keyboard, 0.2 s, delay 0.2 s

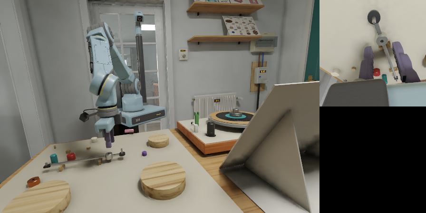R -184 204 489, 0 100 0, 7 0 -100, 31. Base. Camera 287, -1 19 98, 100 5 0

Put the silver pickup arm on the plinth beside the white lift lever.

> a1 q1
